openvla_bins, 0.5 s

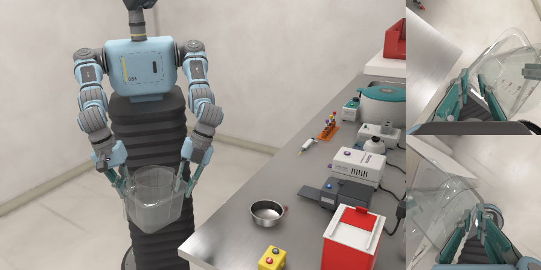R -225 159 975, 29 86 42, -96 26 12, 11. L -57 156 982, -34 92 20, -94 -31 -14, 21. Camera 708, -5 -91 -42

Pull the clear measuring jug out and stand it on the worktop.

128 128 128 128 128 128 1 141 85 114 121 142 124 44
